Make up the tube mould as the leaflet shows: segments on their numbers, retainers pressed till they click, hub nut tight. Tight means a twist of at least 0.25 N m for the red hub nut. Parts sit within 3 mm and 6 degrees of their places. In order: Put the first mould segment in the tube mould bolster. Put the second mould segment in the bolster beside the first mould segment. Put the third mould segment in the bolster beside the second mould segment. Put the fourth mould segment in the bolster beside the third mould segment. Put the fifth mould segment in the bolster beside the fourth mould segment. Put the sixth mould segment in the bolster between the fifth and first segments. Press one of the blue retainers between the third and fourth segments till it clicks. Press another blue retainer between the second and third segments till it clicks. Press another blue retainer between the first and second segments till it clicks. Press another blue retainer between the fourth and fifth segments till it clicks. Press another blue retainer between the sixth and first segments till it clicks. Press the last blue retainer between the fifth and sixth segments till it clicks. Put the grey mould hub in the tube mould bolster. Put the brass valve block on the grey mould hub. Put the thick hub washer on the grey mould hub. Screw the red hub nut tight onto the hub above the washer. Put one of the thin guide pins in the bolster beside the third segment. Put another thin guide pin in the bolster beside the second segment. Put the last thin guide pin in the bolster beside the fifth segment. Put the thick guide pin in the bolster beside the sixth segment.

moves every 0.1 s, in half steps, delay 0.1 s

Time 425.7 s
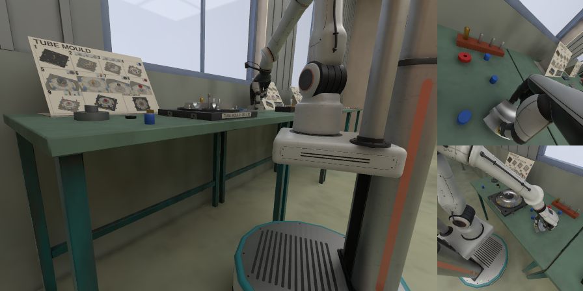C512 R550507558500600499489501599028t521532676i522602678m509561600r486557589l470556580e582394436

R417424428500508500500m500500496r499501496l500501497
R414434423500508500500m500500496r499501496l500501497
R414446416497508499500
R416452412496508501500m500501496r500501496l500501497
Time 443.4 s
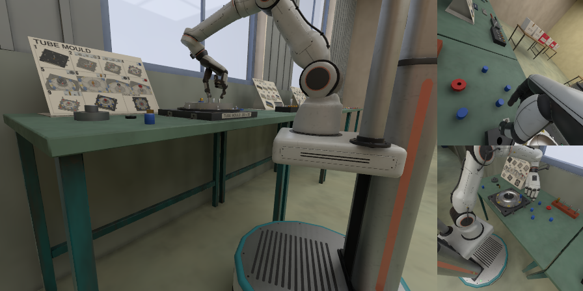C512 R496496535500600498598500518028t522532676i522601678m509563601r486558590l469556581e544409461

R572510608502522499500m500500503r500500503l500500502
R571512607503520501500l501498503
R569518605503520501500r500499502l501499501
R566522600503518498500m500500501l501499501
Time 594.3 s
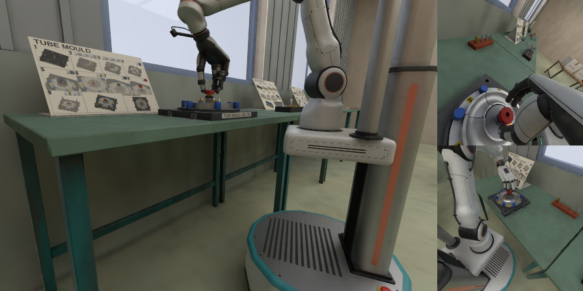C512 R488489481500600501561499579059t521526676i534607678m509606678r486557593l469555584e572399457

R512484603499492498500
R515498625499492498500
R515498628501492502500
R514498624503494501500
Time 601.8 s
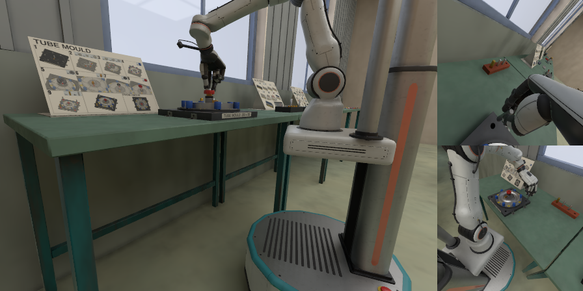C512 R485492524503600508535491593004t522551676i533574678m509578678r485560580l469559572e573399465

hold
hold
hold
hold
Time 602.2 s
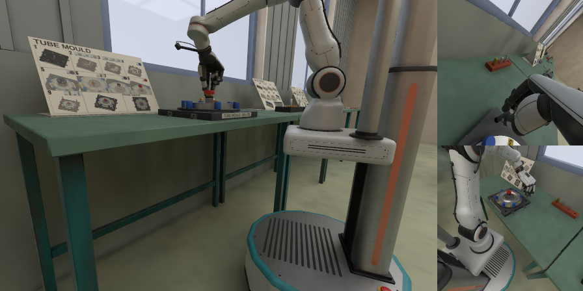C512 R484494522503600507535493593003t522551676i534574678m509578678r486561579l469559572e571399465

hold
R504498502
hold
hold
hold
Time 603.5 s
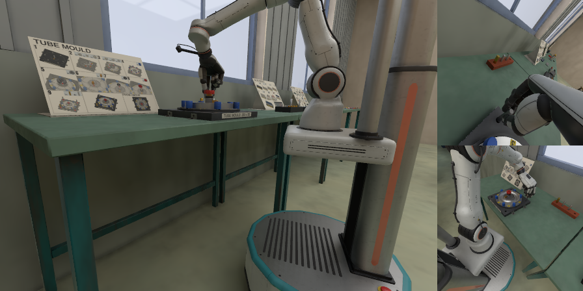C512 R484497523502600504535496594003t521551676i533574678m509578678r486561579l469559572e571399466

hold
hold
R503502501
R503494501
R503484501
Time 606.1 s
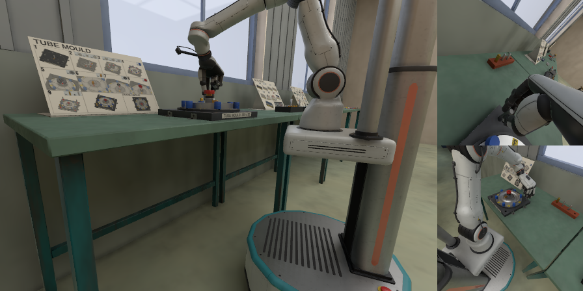C512 R483500523503600504535496594004t521551676i533574678m509578678r486561579l469559572e570400466

R503516501
hold
R502502499
hold
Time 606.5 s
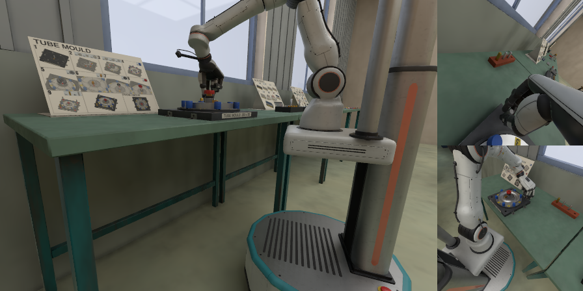C512 R483502523502600504535496594004t521551676i533574678m508578678r486561579l469559572e569400466

hold
Rt499507498i499498499m500495497
R503500501t500499500i500499500m500499500
R503492501i500501500m500501500
R501480502t500499500i500502500m500501500
R501454509t500499500i500503500m500502500
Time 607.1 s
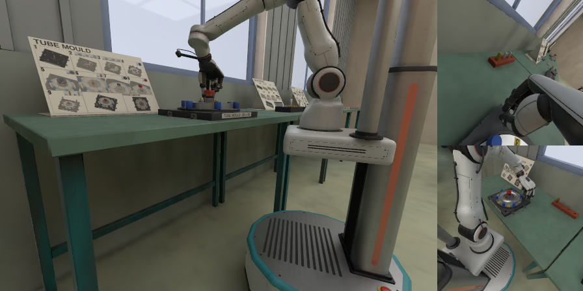C512 R483502523503600504535496594007t521549676i534575678m509580678r486561579l469559572e569400466

R504436524t500498500i500503500m500502500
R510446564t500491500i500513500m500511499r500497504l501498504
R513466605497500499500t500487500i500516500m500514499r501496505l500498504
R514484624t500491500i500515500m500512500r500499507l501497508
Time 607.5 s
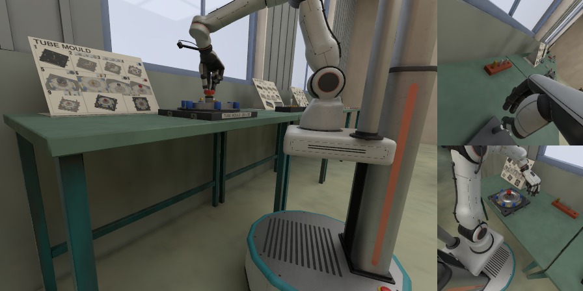C512 R484490532502600503535496594021t521543676i533584678m509587678r486559582l469558574e572399467

R514488626t500497500r500499504l500499505
R514492626501500502500r500500503l501500504
R514494626r500500503l501500502
R514498626501500502500r500500503l501500502
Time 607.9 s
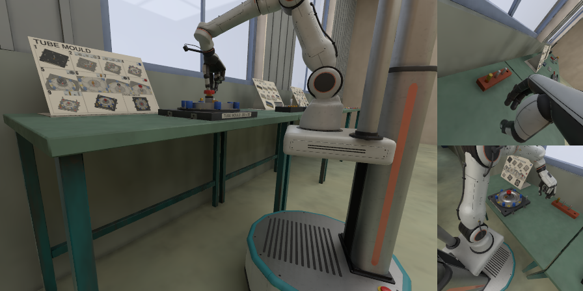C512 R486489560503600500535499594037t521537676i533595678m509595678r486558588l469556581e568402476

R514498626r500500503l500500502
R514502624502500503500r500500503l500500502
R514504624r500500503
R514508624l501499501
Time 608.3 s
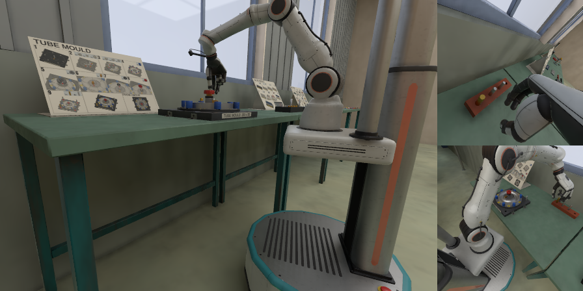C512 R489489587502600499535500594036t521537676i533595678m509595678r486558592l469556583e562409489

R512512617502500503500r500499502l501499501
R511520597
R508522572
R504514538
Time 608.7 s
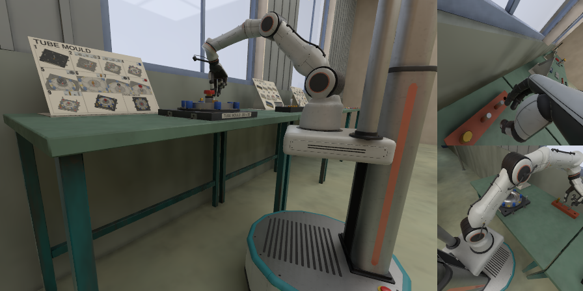C512 R491493611501600498535502594036t521538676i533595678m509595678r486557594l470555585e557420503

R500504510503500501500
R499498498
R501498497
hold
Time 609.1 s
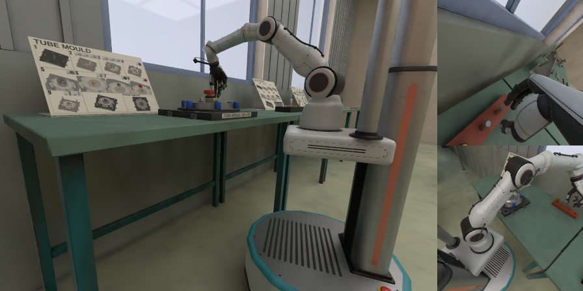C512 R491494614501600499535501594036t521538676i533595678m509595678r486557594l470555585e555423506

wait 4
R501498497
hold
hold
hold
R492510510506500498500t500503500i500496500m500495500
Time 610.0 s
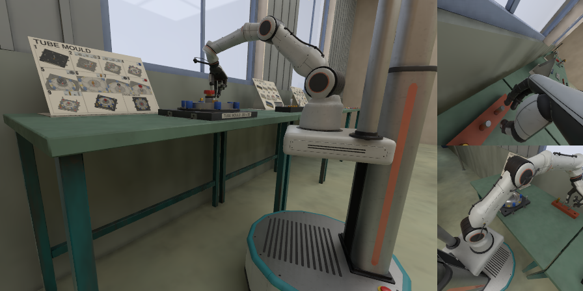C512 R491494614501600499535501594036t521538676i533595678m509595678r486557594l470555585e555423506

R485522520512500497500
R487532516511500498500t500503500m500495500
R493530507506500498500t500503500i500496500m500495500
R498520501m500495500
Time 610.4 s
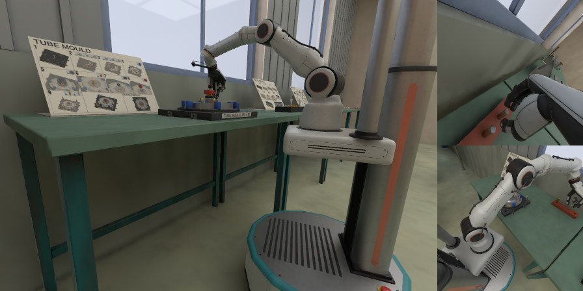C512 R489499617503600505534495594029t521540676i533591678m509591678r486557594l470555585e553426507

R499514498t500503501i500496501m500495500
R502506499t500503500i500496500m500495500
Rt500504500i500495500m500495500
Rt500505500i500494500m500495500
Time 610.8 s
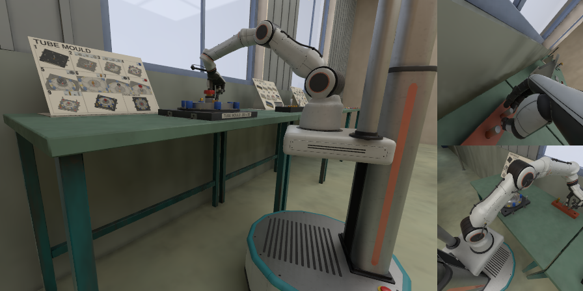C512 R488503618503600506534494594021t521544677i534587678m509584678r486557594l470555585e552427508

Ri500495500m500495500
Rt500504500i500494500m500495500
Rt500505500i500494500m500500499
Rt500502500i500494500
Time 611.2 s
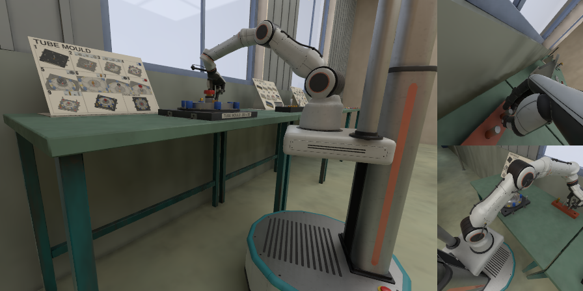C512 R488502618503600506534493594010t521549677i534580678m509579678r486557594l470555585e552427508

Rt500503499i500498499m500497499
Rt501507497i499497498m500493498r500501497l500501498
Rt502512496i498495497m500492497r500500496l501500496
R501494497r500500496l501501496
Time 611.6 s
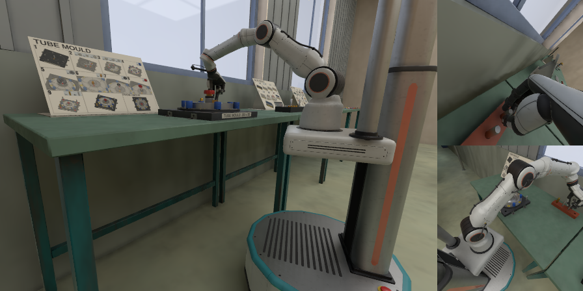C512 R488503618503600506534494594006t521550676i534577678m509578678r486557593l470555584e552427508

R502486496m500494498r500500496l501501496
R505456489501502502500r500500496l501501496
R508432473r500500496
R520436430500508500500t501513496r499501496l500501497
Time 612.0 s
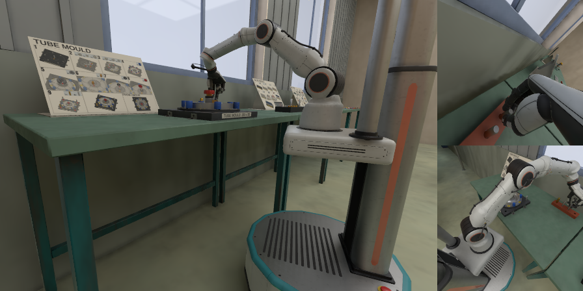C512 R489499617503600506535493593005t522550676i533577678m509577678r486557588l470557579e553425507

R533462393499512498500t501514496i499494498m499493497r499501496l500501497
R540478374499514498500t501516495i499493497r500501496l500501497
R540484371499514498500t501516495i498492497m499492496r500501497l500501497
R539490369497516499500r500502497
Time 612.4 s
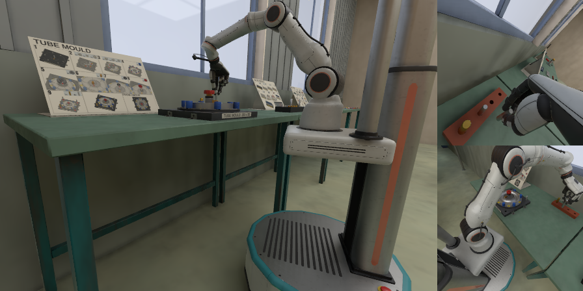C512 R495489597503600507542493591004t522552676i534577678m509577678r486558583l470558575e561411493

R541492368496516498500l500501498
R540494371496514498500
R540494371496514498500r499502499
R542496370495516496500
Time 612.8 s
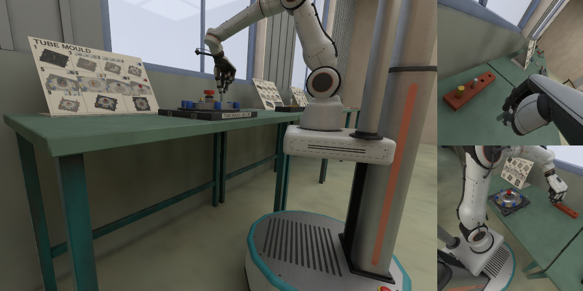C512 R503487569503600507551492586004t522552676i534577678m508576678r486559580l469559572e573401477

R541498372495516496500
R540500374496514498500
R538502372496514498500
R540502371495516496500
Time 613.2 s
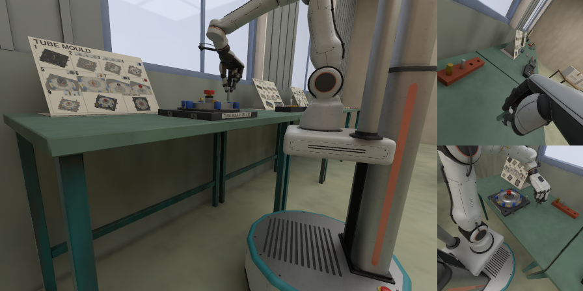C512 R512487541504600507560492579004t522552676i534577678m508576678r486561579l469559572e585396466

R540504371493516497500
R540506374494514499500
R540508371496514498500
R538510375496514498500
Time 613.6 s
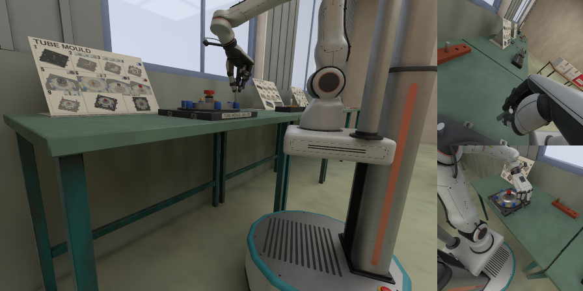C512 R521487513504600507568492572004t522552676i534577678m508576678r486561579l469559572e596394460

R537514380493514497500
R530522402493512497500
R522528429496510498500
R513520462
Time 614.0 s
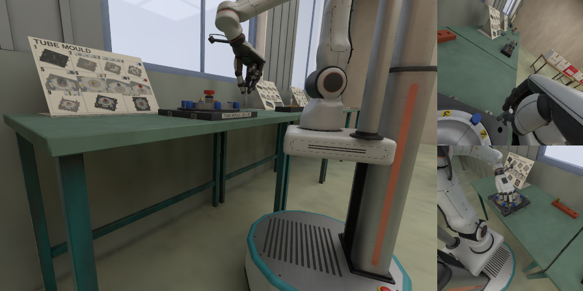C512 R529490488505600507575492566004t522552676i534577678m508576678r486561579l469559572e601394459

R505506487
hold
hold
R501500502497500499500
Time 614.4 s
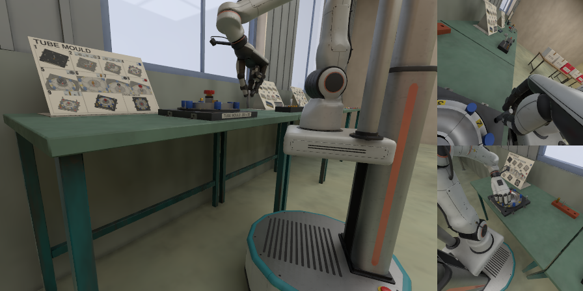C512 R530493483506600506576492564004t522552676i534577678m508576678r486561579l469559572e601394459

hold
R501498502
hold
hold
hold
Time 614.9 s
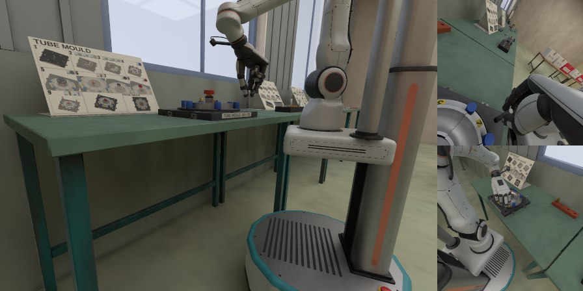C512 R530493483506600504576492564004t522552676i534577678m508576678r486561579l469559572e601394459

R501500502
R499500503
hold
R501500502
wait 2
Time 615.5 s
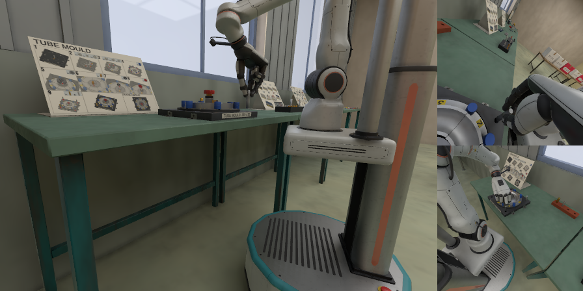C512 R530493483506600504576492564004t522552676i534577678m508576678r486561579l469559572e601394459

R503504501497500502500
R504508502495500503500
R503510505495500503500
R502510503
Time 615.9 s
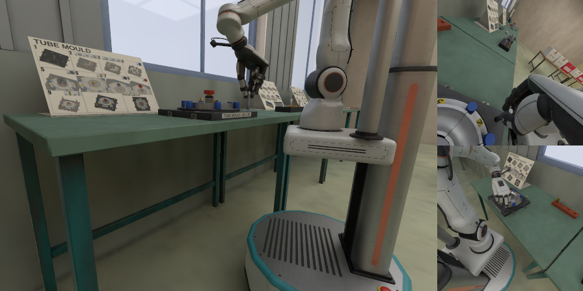C512 R531495483505600503577494564004t522552676i534577678m508576678r486561579l469559572e602394459

R500508500
R500506500
R501506502
R501506502
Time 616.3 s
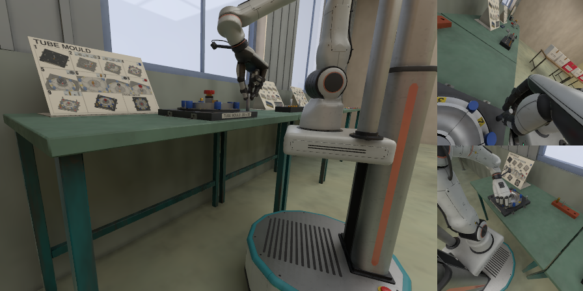C512 R530497483504600501577496564004t522552676i534577678m508576678r486561579l469559572e601394459

hold
hold
hold
R503508501
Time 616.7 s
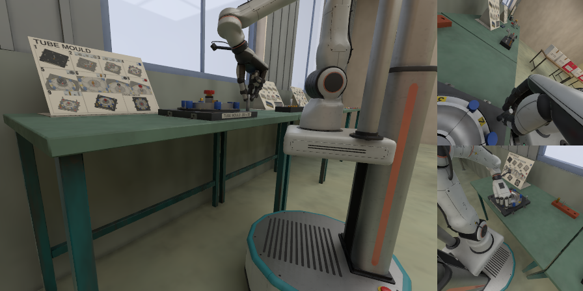C512 R531498484504600501577496564004t522552676i534577678m508576678r486561579l469559572e601394459

R500518500
R500520500
R501516502
R501508502
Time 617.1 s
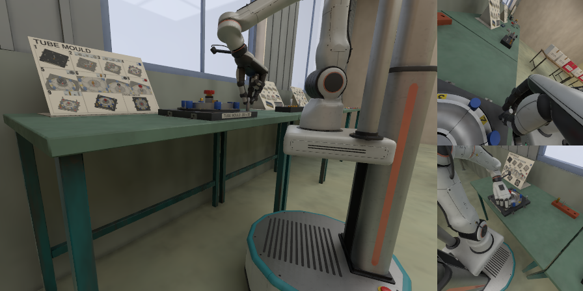C512 R531501483505600501577496564004t522552676i534577678m508576678r486561579l469559572e600394459

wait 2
Rt500508498i499496499m500497499
R503500501t501500500i500499500m500499500
R503492501t500499500i500501500m500501500
R501482502t500499500i500502500m500502500
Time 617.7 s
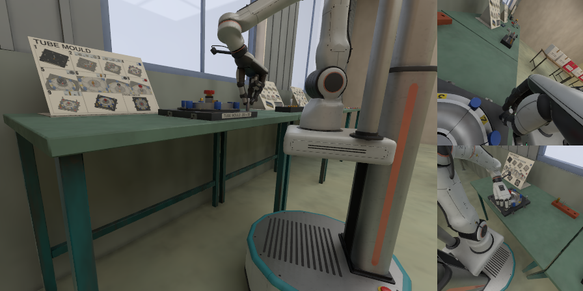C512 R531502484504600501577496564005t522551676i534578678m508577678r486561579l469559572e599394459

R496456512t500499499i500502499m500502499
R490438531500498500500t500498500i500503500m500503500
R473448570500492500500t500491500i500510500m500512500r500500504l501498505
R457470607500486500500t500487500i500515500m500516500r500498505l500498505
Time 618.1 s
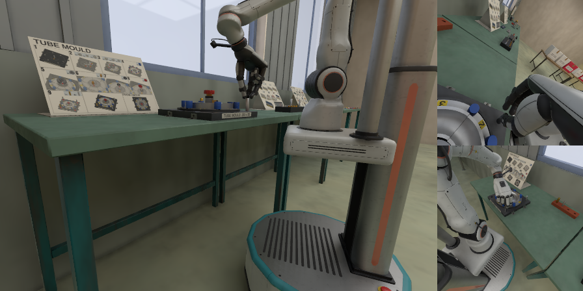C512 R529493487504600501576496565010t522549676i534580678m508579677r486561579l469559572e602394459

R451484623500484500500t500491500i500512500r500497510l501498508
R450490626501484502500l501498506
R452492625504484502500r500500505l500500504
R450492626504484502500r500500503l500500502
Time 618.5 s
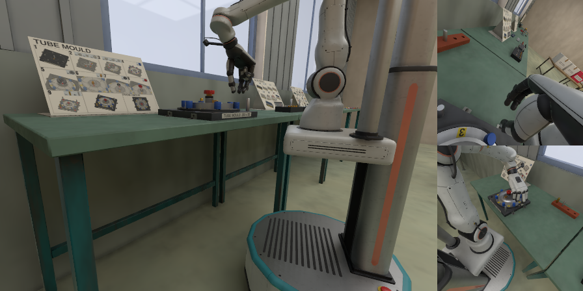C512 R519489511504600499568498573036t522537676i534595678m508595677r486558589l469556580e594394460

R452494628504484502500r500500503l501500503
R450496626504484502500l501500502
R450498626503484505500r500499502l501500502
R450498626503484505500m501500500
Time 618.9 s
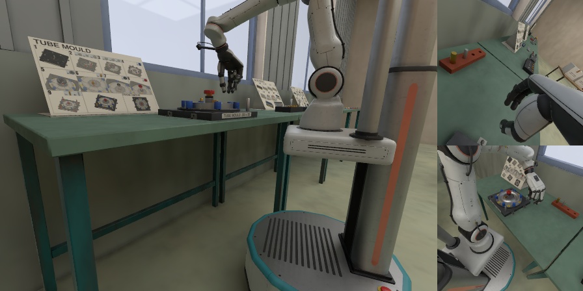C512 R508488538504600499559499580036t522537676i534595678m508595677r486558593l470556584e581397468

R453500626505484504500l500499501
R452500625505484504500
R450502626503484505500
R452504628502484503500
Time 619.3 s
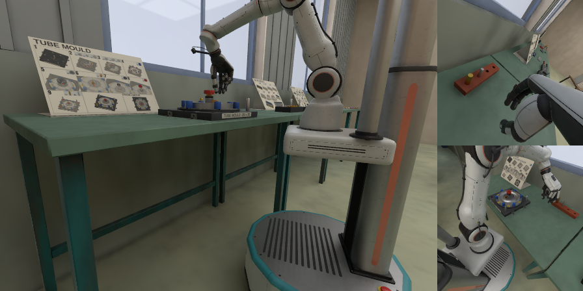C512 R497489565503600498550500587036t522537676i534595678m509595677r486557594l469555585e568403479

R452508625502484503500
R455512618505484504500
R461518599505488504500
R471522578503490505500
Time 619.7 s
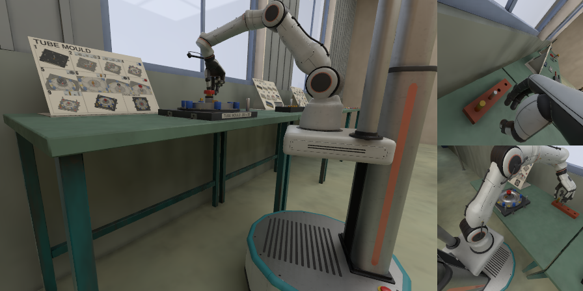C512 R486491592503600497539501592036t522537676i534595678m509595677r486557594l469555585e556415495

R484514545
R496502515505498504500
R500496500
hold
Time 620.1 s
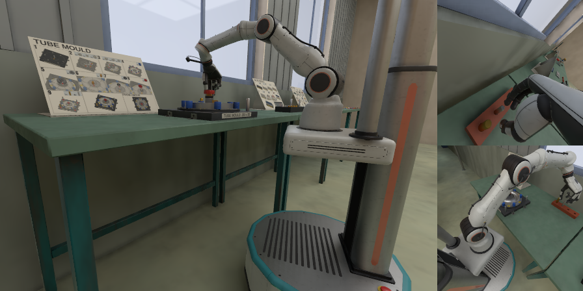C512 R481494603502600498535501594036t522537676i534595678m509595677r486557594l469555585e552423502

hold
hold
hold
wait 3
R501496497
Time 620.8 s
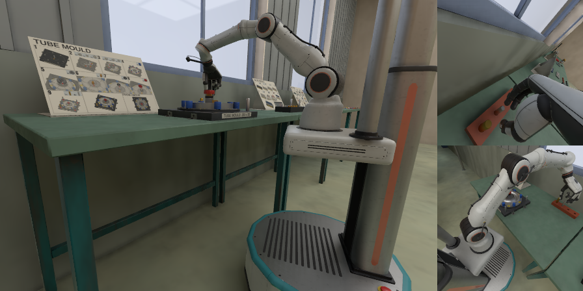C512 R481494602501600499535500594036t522537676i534595678m509595677r486557594l469555585e552422501

hold
hold
hold
R495510511506500498500t500501500i500498500m500498500
R487524521512500497500t500504500i500496500m500496500
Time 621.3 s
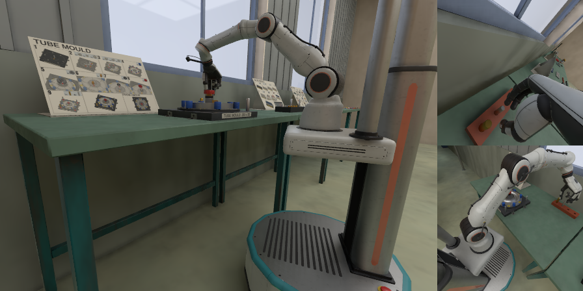C512 R481494602501600499535500594036t522537676i534595678m509595677r486557594l469555585e552422501

R488534518509500496500i500496500
R496530508i500496500m500496500
R501522502t500503500i500496500m500496500
R502514499i500496500m500496500
